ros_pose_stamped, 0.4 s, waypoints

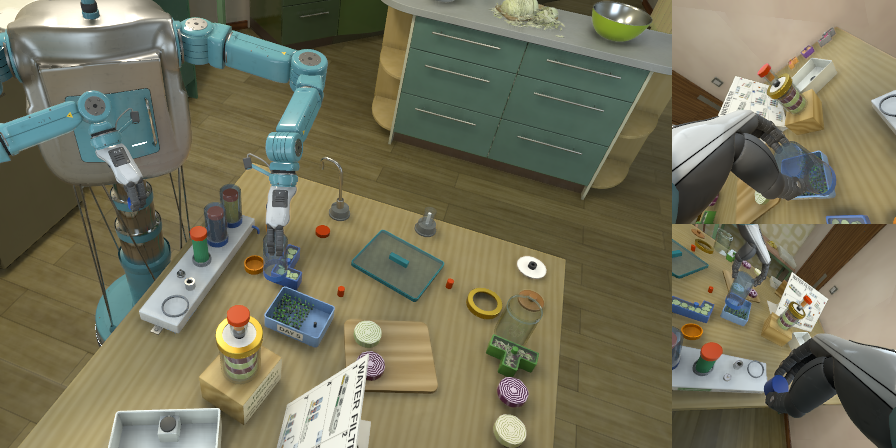R 376 13 279, 0 0 -100, 96 28 0, 22, tips 16 25 124, 21 63 125, 4 62 125. L 548 301 231, 1 0 -100, -95 32 -1, 51, tips 14 -13 124, 21 -79 126, 4 -79 125. Base. Camera 1392 34 1146, -65 32 -69, 36 93 9
right_pose: {position: {x: 0.3760, y: 0.0127, z: 0.2794}, orientation: {x: -0.602, y: -0.799, z: 0.002, w: 0.000}}
right_gripper: {position: 0.0223}
right_thumb: {thumb_x: 0.0161, thumb_y: 0.0254, thumb_z: 0.1241}
right_index: {index_x: 0.0215, index_y: 0.0630, index_z: 0.1254}
right_middle: {middle_x: 0.0042, middle_y: 0.0624, middle_z: 0.1250}
left_pose: {position: {x: 0.5480, y: 0.3006, z: 0.2308}, orientation: {x: -0.583, y: 0.813, z: -0.003, w: 0.002}}
left_gripper: {position: 0.0511}
left_thumb: {thumb_x: 0.0143, thumb_y: -0.0127, thumb_z: 0.1245}
left_index: {index_x: 0.0211, index_y: -0.0791, index_z: 0.1255}
left_middle: {middle_x: 0.0040, middle_y: -0.0786, middle_z: 0.1254}
base: {forward: 0.0000, left: 0.0000, turn_left: 0.000}

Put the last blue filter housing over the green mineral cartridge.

right_pose: {position: {x: 0.3759, y: 0.0122, z: 0.2797}, orientation: {x: -0.602, y: -0.799, z: 0.001, w: 0.000}}
right_gripper: {position: 0.0075}
right_thumb: {thumb_x: 0.0176, thumb_y: 0.0404, thumb_z: 0.1200}
right_index: {index_x: 0.0203, index_y: 0.0526, index_z: 0.1221}
right_middle: {middle_x: 0.0044, middle_y: 0.0572, middle_z: 0.1228}
left_pose: {position: {x: 0.5477, y: 0.2998, z: 0.2316}, orientation: {x: -0.583, y: 0.813, z: -0.002, w: 0.003}}
left_gripper: {position: 0.0366}
left_thumb: {thumb_x: 0.0162, thumb_y: -0.0407, thumb_z: 0.1195}
left_index: {index_x: 0.0204, index_y: -0.0608, index_z: 0.1225}
left_middle: {middle_x: 0.0044, middle_y: -0.0693, middle_z: 0.1234}
base: {forward: -0.0001, left: 0.0002, turn_left: 0.061}
